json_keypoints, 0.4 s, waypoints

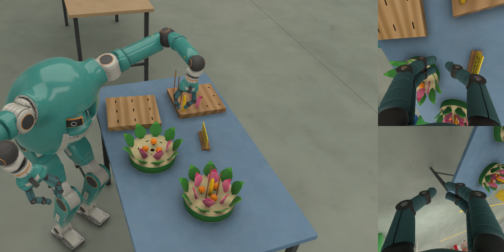R 462 -402 1011, 27 30 -91, 22 90 37, 17, tips 0 -18 146, 12 16 146, -12 17 146. L 438 359 929, -16 -13 -98, 75 63 -21, 17, tips 0 17 146, 12 -17 147, -12 -17 147. Base. Camera 1225 -843 2024, -40 65 -65, 81 58 8
{"right": {"points": [429.8, -439.0, 1120.7, 458.2, -419.2, 1004.3, 466.6, -385.6, 1018.0], "thumb": [0.0, -17.8, 145.9], "index": [11.5, 16.3, 146.4], "middle": [-11.5, 16.8, 146.2]}, "left": {"points": [456.4, 375.3, 1046.6, 451.3, 370.9, 925.4, 423.8, 347.9, 932.9], "thumb": [0.0, 17.2, 145.6], "index": [11.5, -16.6, 146.8], "middle": [-11.5, -16.6, 146.7]}, "base": [0.0, 0.0, 0.000]}

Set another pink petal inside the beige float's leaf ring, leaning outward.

{"right": {"points": [429.9, -438.8, 1120.8, 458.2, -419.3, 1004.4, 466.6, -385.6, 1018.0], "thumb": [0.0, -17.0, 145.9], "middle": [-11.5, 16.9, 146.2]}, "left": {"points": [398.5, 515.2, 1061.9, 390.9, 507.5, 941.1, 365.9, 482.7, 949.7], "thumb": [0.0, 17.4, 145.7], "index": [11.5, -16.5, 146.9], "middle": [-11.5, -17.3, 146.8]}, "base": [0.0, 0.2, 0.000]}
